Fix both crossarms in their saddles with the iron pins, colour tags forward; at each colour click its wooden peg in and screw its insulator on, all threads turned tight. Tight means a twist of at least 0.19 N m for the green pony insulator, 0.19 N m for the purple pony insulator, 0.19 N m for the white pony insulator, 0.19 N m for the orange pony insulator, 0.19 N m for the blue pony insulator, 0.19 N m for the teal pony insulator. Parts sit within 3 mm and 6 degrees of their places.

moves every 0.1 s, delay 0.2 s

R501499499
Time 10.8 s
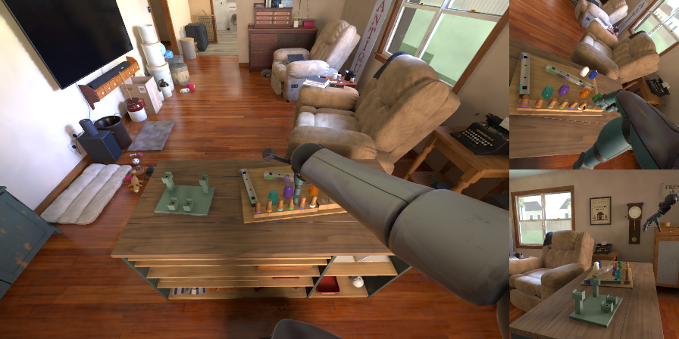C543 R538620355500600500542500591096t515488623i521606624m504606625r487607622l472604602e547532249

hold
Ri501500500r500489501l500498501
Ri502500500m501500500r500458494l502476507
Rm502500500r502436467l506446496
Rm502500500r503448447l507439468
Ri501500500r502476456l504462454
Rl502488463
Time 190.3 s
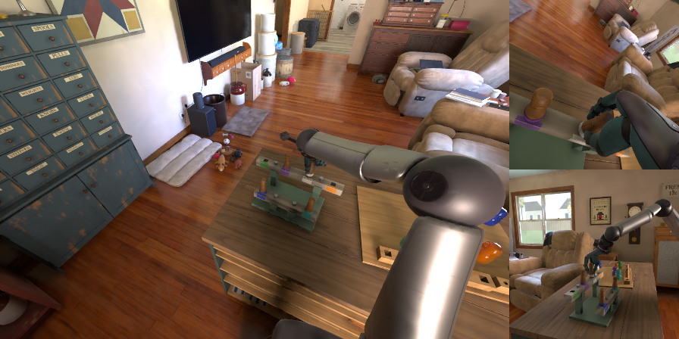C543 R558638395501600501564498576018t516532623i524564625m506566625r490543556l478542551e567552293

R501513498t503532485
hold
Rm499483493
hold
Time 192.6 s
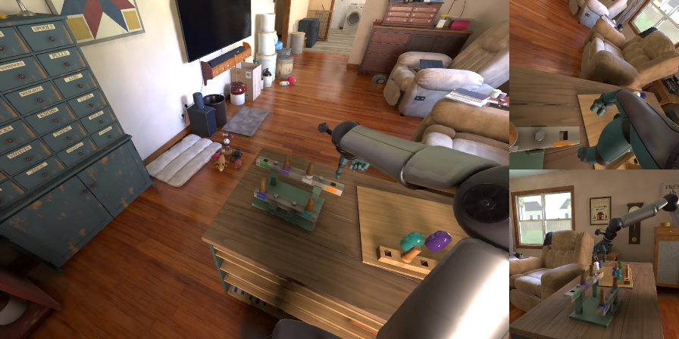C543 R588627378500600501587499549065t515507624i524586626m506587625r490540566l478540559e571544278

R564518465499521500500e515504497
R564518466499521500500e515506499
R563518466500522500500e516507500
R562518466500522500500e518508502
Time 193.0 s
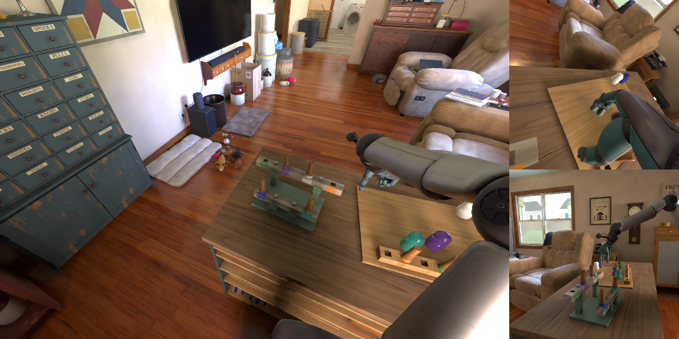C543 R609633367500600501596500527065t515507624i524586626m506587625r490540566l479539560e575544276

R563518465500521500500e519510503
R563519465500521500500e521512504
R563519465500521500500e522514505
R562519466500521500500e524516506
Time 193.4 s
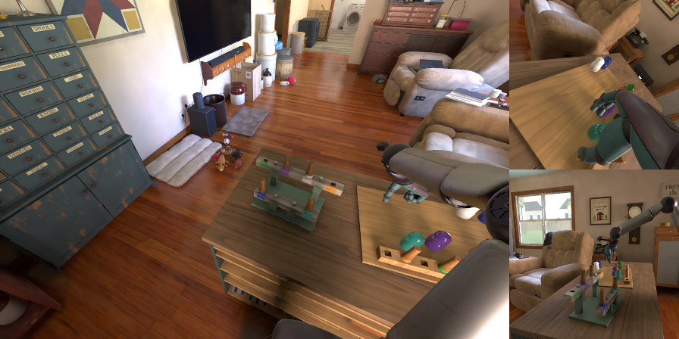C543 R629639356500600500600500503065t515507624i524586626m506587625r490540566l479539560e580546276

R563520466500521500500e526519507
R562521466500521500500e528522507
R557521469500519500500e527523507
R547521473500516499500e524522507
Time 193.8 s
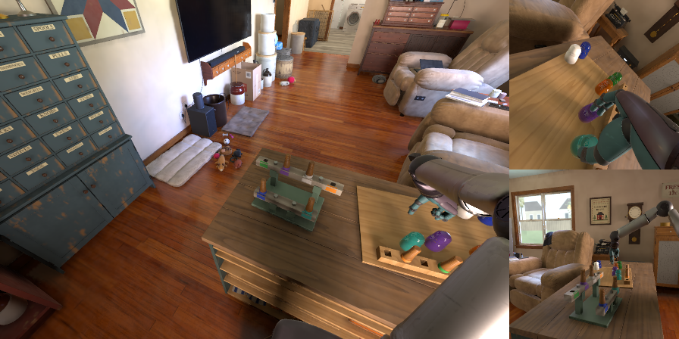C543 R650646345500600500598500479065t515507624i524586626m506587625r490540566l479539560e588551278

R532517481500511499500
R518510489
hold
hold
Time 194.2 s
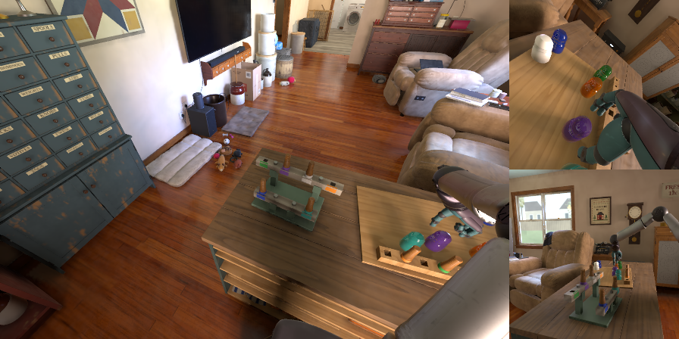C543 R666653335500600500592500460065t515507624i524587626m506587625r490540566l479539560e596558279

hold
R499500499
R499501499
R499509499
R499518500t500501500i500501500
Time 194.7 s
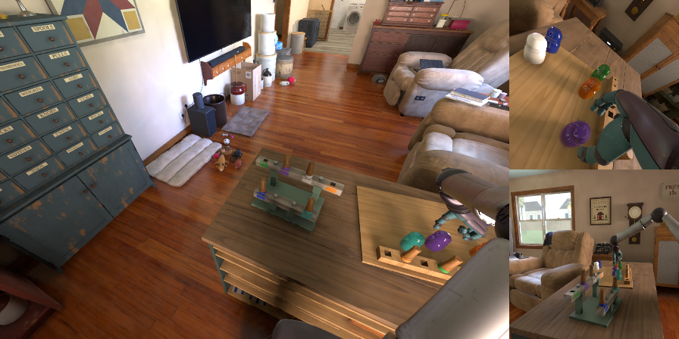C543 R668654334500600500591500458065t515507624i524586626m506587625r490540566l479539560e597559280

R499525500t500508500i499497500m500496500r500500499l500500499
R499527500t500503500i500497500m500497500r499500500
R499523499t500510500i499495500m500495500r500500499
R498519499t500498500i500499500m501500500r500500501
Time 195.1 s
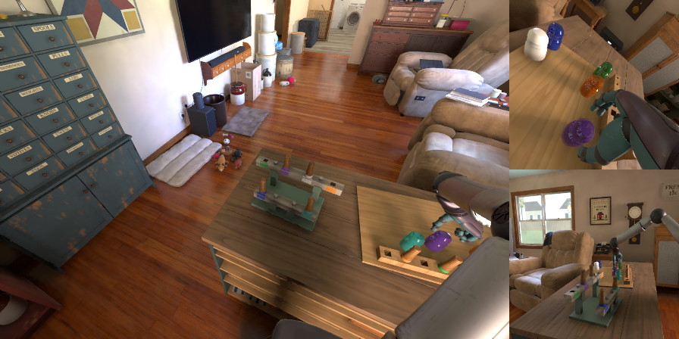C543 R668659334500600500591500458063t515508624i524586626m506586625r490540566l479539560e598561281

R499511499500500500500r500500501l500500501
Rm500501500r500500501
hold
Rt500506500i500495500m500494500r500500499
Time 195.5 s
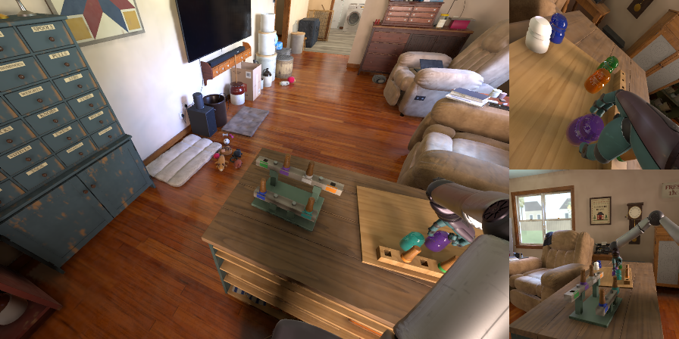C543 R668666334500600500591500458057t515512624i523583626m507583625r490540566l479539559e599564284

Rt500512500i500489500m500488500
Rt500512500i500489500m500488500
Rt500504499i500498499m500498499l500500499
Rt501520496i499492498m500492497r500501498l500500498
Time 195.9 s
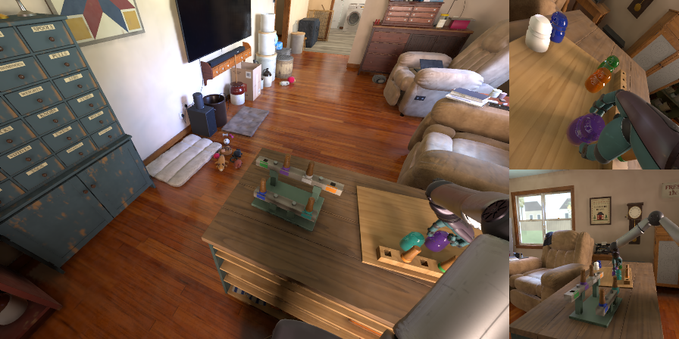C543 R668666334500600500591500458049t515515625i523579626m506578625r490540566l478539560e599564284

Rt503536488i498484496m499484494r500500497l501500497
Rt504543484i498479495m499479493r500500497
Ri498479495r500500497l501501497
Rt504542484i498476494m500477492r500500497
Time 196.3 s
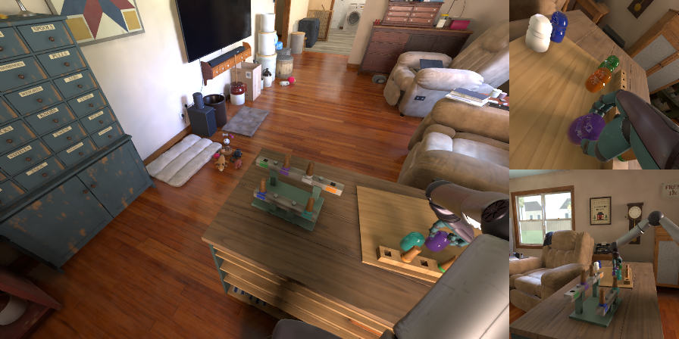C543 R668666334500600500591500458041t515520624i523576625m506576625r490540564l479539558e599564284

Rt504541484r500500497l501501498
Rt503539486i498478495m500479493r500500497l500500498
Rt503536488i498481496m499481494l500500498
Rt503532490i498483496m499483495r500501497l500500498
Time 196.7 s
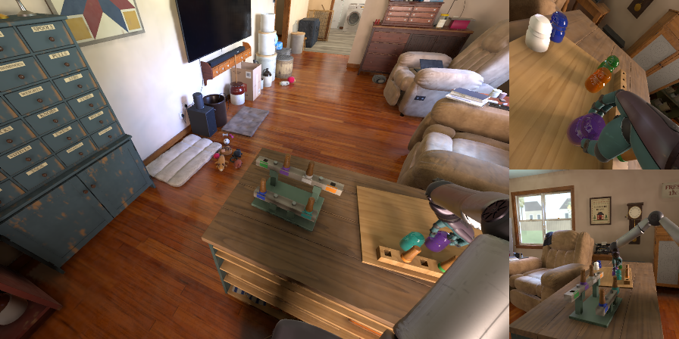C543 R668666334500600500591500458040t515520624i524575625m507575625r490540560l479540555e599564284

Rt503529492i498485497m499484496l500501498
Rt502527493i498486497m499486496
R499499500t502525493i498487497r499501499l500501499
Rt502524494i498488498m500487496l500501499
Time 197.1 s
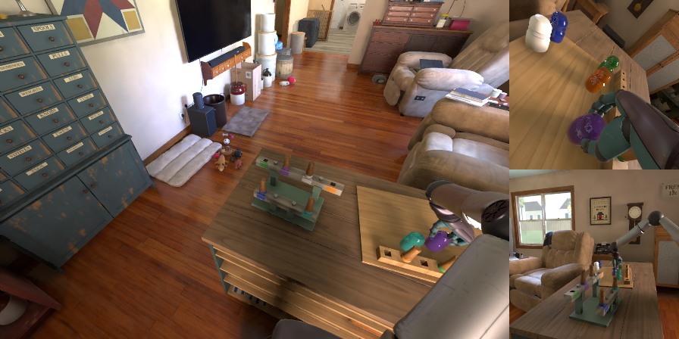C543 R668666334500600500591500458041t515519624i524575625m506575625r490541557l479540552e599564284

R498499500r500501499
Rt502528492i498486497m500485495r500501499
Rt503530491i498485496
Ri498484496m499484495r500501499
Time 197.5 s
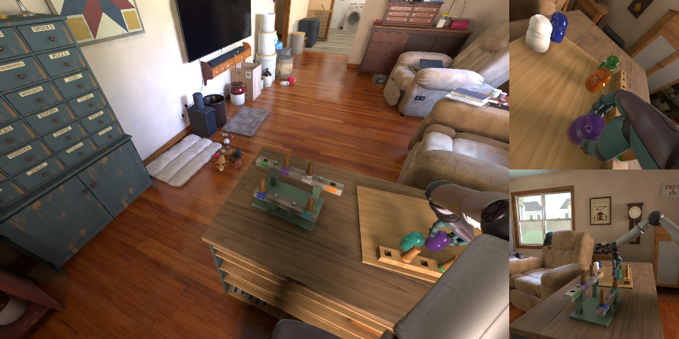C543 R668666335500600500591500458041t515519624i524575626m506575625r490542556l478542551e599564284

Rt503532491
R499490500t503533490i498483497m500483495
R497476500500499500500i498483496
R491460504500494500500e490480486
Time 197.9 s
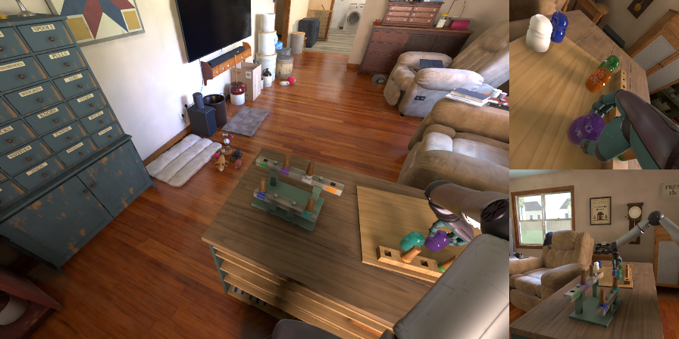C543 R668666335500600500591500458041t515519624i523575625m506575625r490543556l478542551e599564284

R481449509500488500500e484472480
R471448515500482500500t503531491i499484497m499484495e480470478
R464454518500478500500
R461462520500476500500
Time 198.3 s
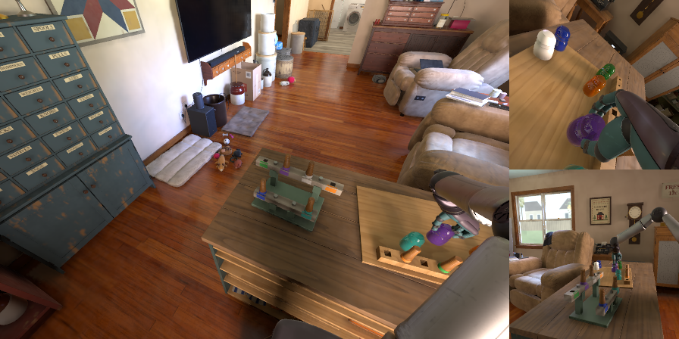C543 R664654336500600500594500466041t515519624i523575625m507575625r490543556l478542551e596559280

R460469520500476500500t502529492i498485497m500485496
R460473520500475500500
R460477520500475500500t502528493i498486497m500486496
R460479520500475500500
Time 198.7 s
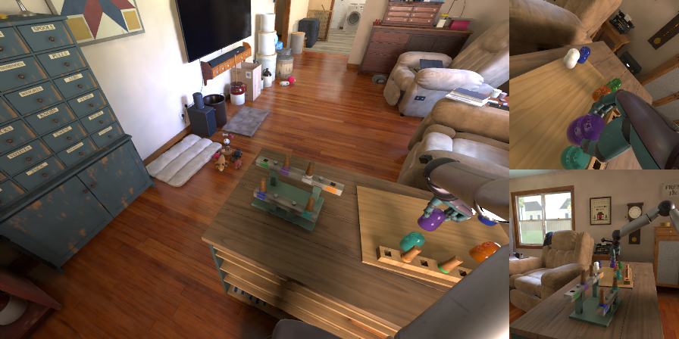C543 R652642343500600500600500492041t515519624i524575626m506575625r490543556l478542551e588550274

R460481520500476500500t502527493i498487497
R460481520500476500500e491490486
R461482520500476501500
R461483520500475501500
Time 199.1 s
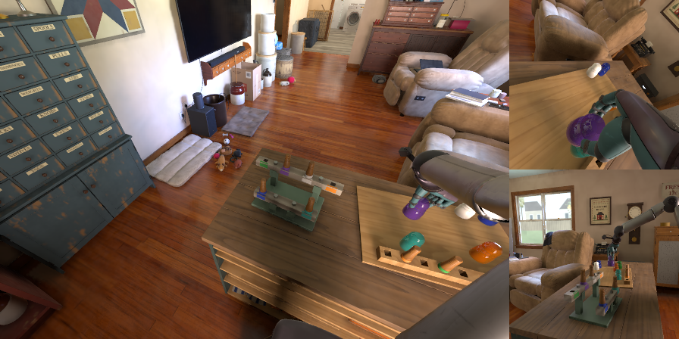C543 R639635350500600499598500520041t515519624i524575626m506575626r490543556l478542551e582544269

R461483520501475501500
R461484520501475500500t502528492i499486497
R461484520501476500500
R461484520500476500500
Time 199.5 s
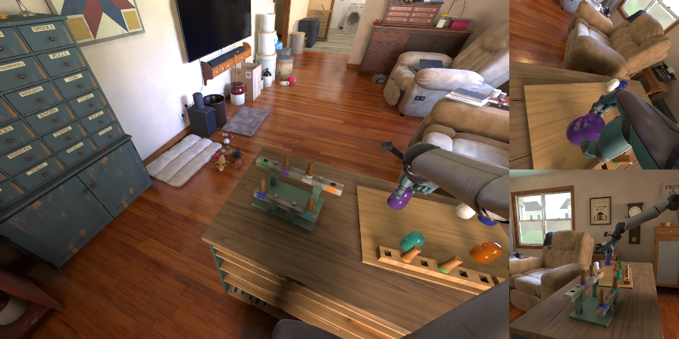C543 R626630358500600499589500547041t515519624i523575625m506575626r490543556l478542551e580542265

R461484520500476500500
R461484520500475500500e505501495
R461484520501475500500e508502496
R461484520501475501500e510504498
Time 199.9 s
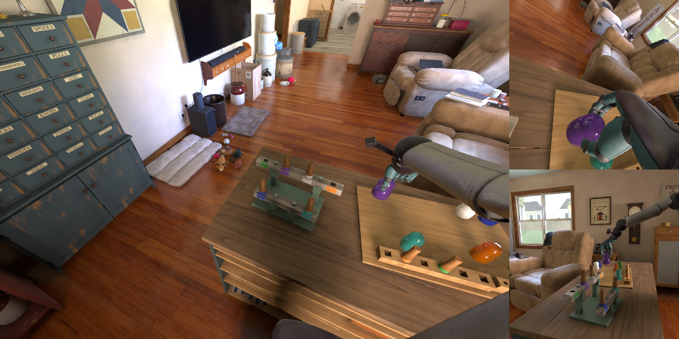C543 R613625365500600499572500569041t515519624i524575626m506575626r490543556l478542551e579541263

R461483520500476501500e511505500
R460484519500476500500e513507503
R460484519500476500500e514508505
R461484519501475500500
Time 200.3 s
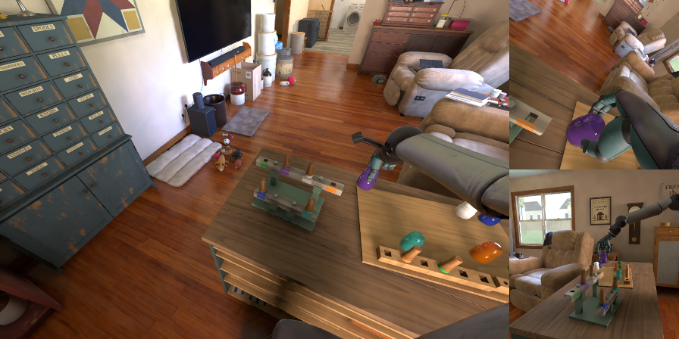C543 R601620372500600500550500587041t515519624i524575626m506575626r490543556l478542551e581541262

R461484520500475501500
R461484520500475501500
R461484520500475501500
R460484520501476500500
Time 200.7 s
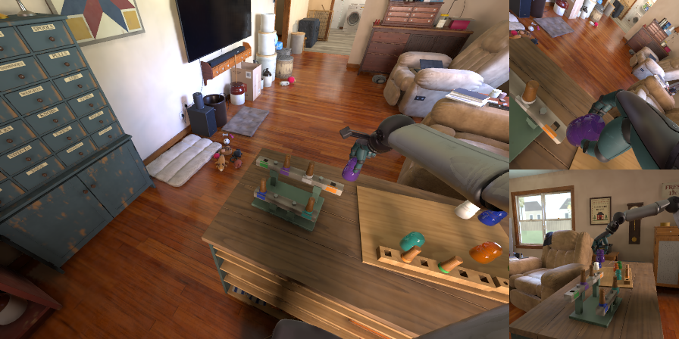C543 R588616379500600499524500597041t515519624i524575626m506575626r490543556l478542551e586544264

R461483519501476500500
R461484519500476500500
R461484519500475500500e512523530
R461485520500475501500
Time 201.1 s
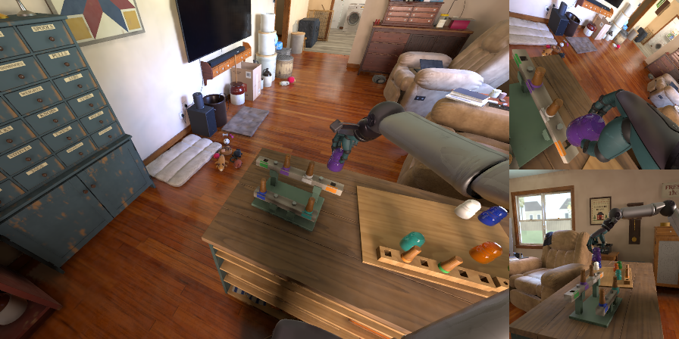C543 R575611386500600500496500600041t515519624i524575626m506575626r490543556l478542551e590549270

R461486520500475501500
R461487520500476501500
R461488519501476500500
R461490519501476500500
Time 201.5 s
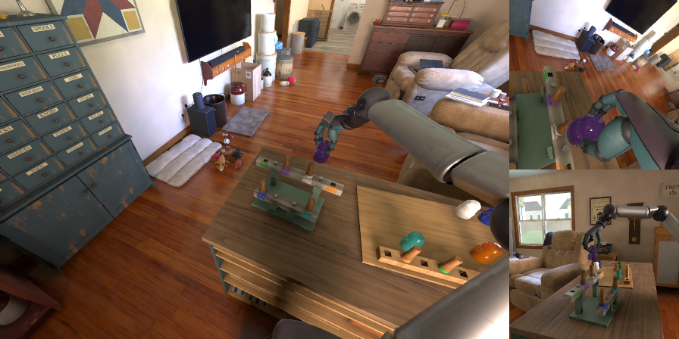C543 R562606393500600499468501595041t515519624i524575626m506575626r490543556l478542551e593557280

R461493519501475500500
R461497520500475500500
R461502520500475500500
R465510517500478500500
